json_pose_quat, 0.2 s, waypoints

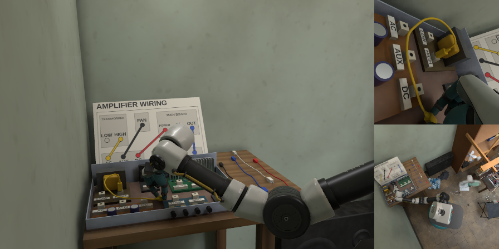R 712 -153 29, -3 -25 -97, 99 -13 0, 4, tips 13 32 125, 16 57 126, 7 44 74, -10 40 66, -21 39 60. Base. Camera 212 558 440, 48 -85 -22, -87 -49 -2
{"arm": {"position": [0.712, -0.153, 0.029], "rotation": [0.085, 0.746, 0.654, -0.098], "gripper": 0.004, "thumb": [0.013, 0.032, 0.125], "index": [0.016, 0.057, 0.126], "middle": [0.007, 0.044, 0.074], "ring": [-0.010, 0.040, 0.066], "little": [-0.021, 0.039, 0.060]}, "base": [0.000, 0.000, 0.000]}

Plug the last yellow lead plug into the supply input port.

{"arm": {"position": [0.712, -0.154, 0.025], "rotation": [0.085, 0.745, 0.654, -0.099], "gripper": 0.000, "thumb": [0.016, 0.045, 0.121], "index": [0.018, 0.047, 0.122], "middle": [0.007, 0.044, 0.073], "ring": [-0.010, 0.040, 0.065], "little": [-0.021, 0.039, 0.059]}}
